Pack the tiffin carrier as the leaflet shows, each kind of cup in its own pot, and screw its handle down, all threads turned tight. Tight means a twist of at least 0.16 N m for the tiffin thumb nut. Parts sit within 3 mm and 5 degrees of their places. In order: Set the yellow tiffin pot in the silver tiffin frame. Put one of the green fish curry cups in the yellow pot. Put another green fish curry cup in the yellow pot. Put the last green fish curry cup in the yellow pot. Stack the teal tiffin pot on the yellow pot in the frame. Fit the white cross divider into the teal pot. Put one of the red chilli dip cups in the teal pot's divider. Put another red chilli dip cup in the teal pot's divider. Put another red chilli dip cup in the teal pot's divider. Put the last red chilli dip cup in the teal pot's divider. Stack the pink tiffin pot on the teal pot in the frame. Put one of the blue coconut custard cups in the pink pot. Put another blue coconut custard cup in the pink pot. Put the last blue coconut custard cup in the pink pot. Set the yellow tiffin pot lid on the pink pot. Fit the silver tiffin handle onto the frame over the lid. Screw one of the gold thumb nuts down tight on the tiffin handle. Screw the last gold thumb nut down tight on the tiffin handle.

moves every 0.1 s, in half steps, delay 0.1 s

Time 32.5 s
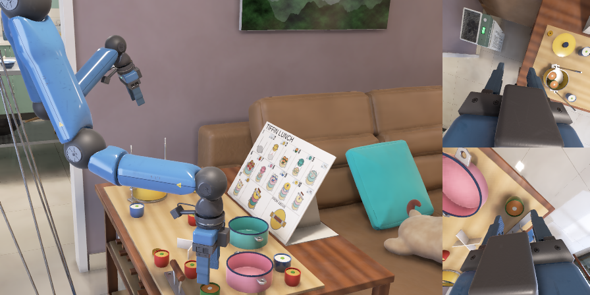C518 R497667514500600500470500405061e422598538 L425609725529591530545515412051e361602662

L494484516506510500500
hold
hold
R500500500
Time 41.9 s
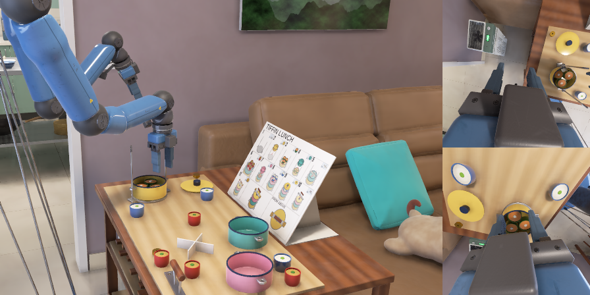C518 R459654651500600500437500422051e414594583 L424607727531590531541517410051e361602663

R566514417500520500500
R566514419498520500500
R566514419498518500500
R568514417500518500500
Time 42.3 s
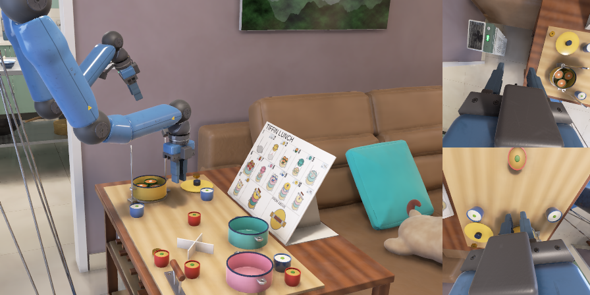C518 R474658633500600500426500432019e418596576 L424607727531590531541517411051e361602663

R568514415500518498500
R566514417498518498500
R566514417498520500500
R568512419500520500500
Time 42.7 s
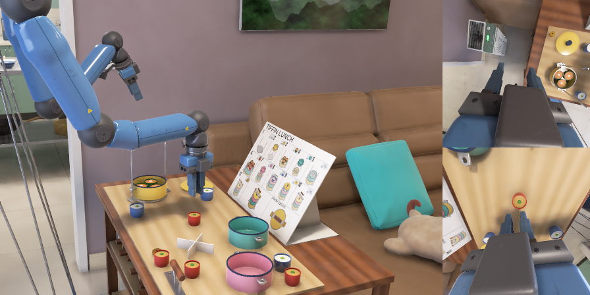C518 R491661612499600500416499445019e423595570 L424607727531590531541517411051e361602663

R568512417500518498500
R566512419500518498500
R564512421500518500500
R558512427498516500500
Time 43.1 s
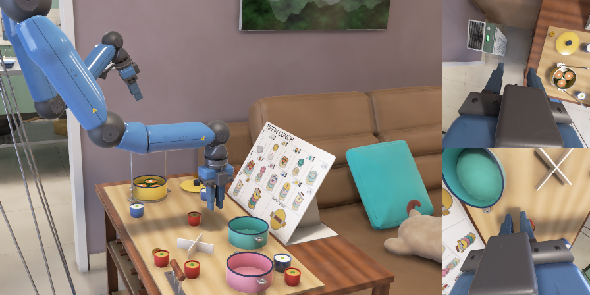C518 R505664594499600501410500457019e432592565 L424607727531590531541517411051e361602663

R543508445498512498500
R525504467500508498500
R512500486
R504500494
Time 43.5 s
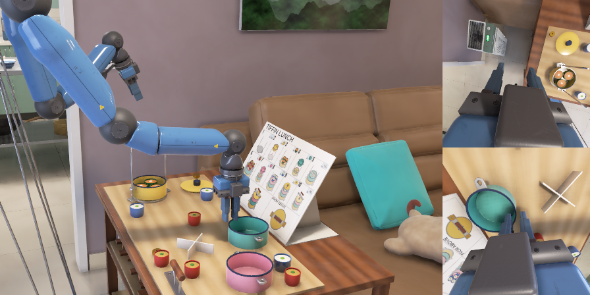C518 R512666586500600500407500463019e437590563 L424607727531590531541517411051e361602663

hold
hold
hold
hold
hold
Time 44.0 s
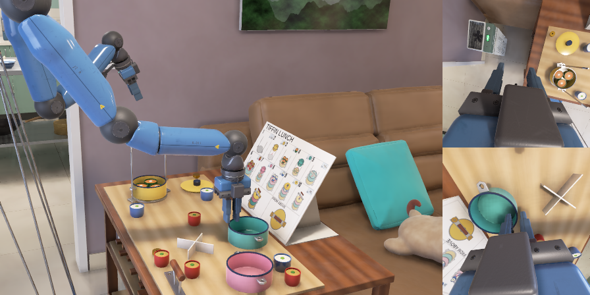C518 R512666585500600500407500463019e437590563 L424607727531590531541517411051e361602663

R500500502
hold
hold
hold
R500506500
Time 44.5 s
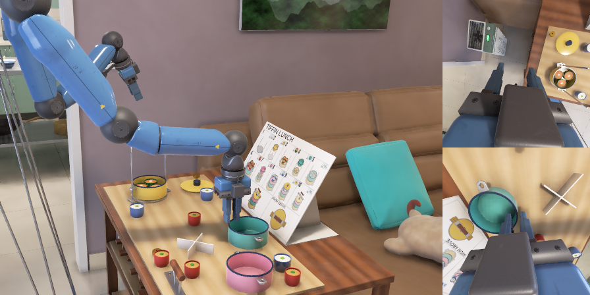C518 R512666585500600500407500463019e438590563 L424607727531590531541517411051e361602663

R498516500
R498528502500498500500
R500534502500496500500
R500532500
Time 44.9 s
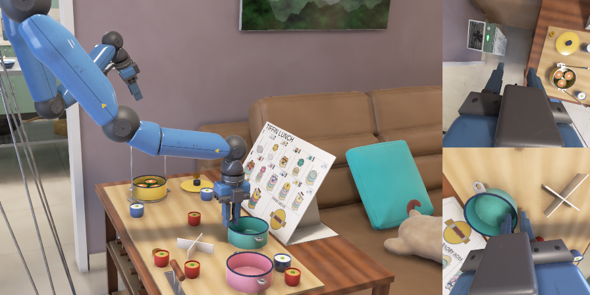C518 R512672586500600500408500462019e439588564 L424607727531590531541517411051e361602663

R500530500
R500522500
R500512500
hold
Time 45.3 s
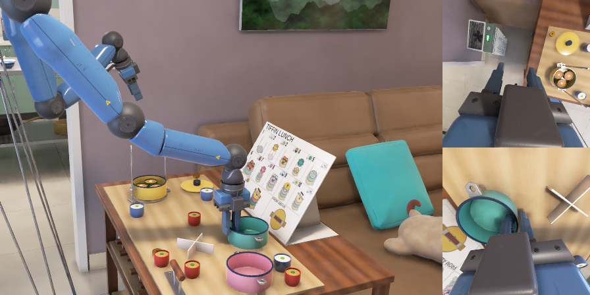C518 R512677586500600500408500462019e442586564 L424607727531590531541517411051e361602663

hold
R500500500500500500481
hold
hold
hold
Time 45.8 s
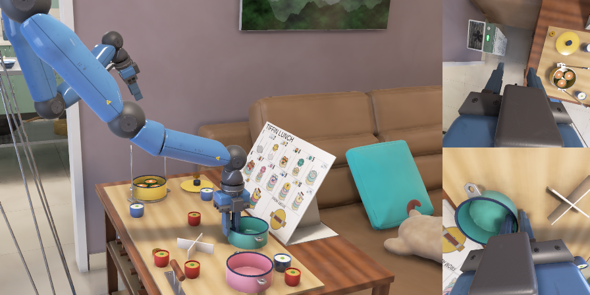C518 R512677586500600500408500462006e442586565 L424607727531590531541517411051e361602663

hold
hold
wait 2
R498488500
R498472500
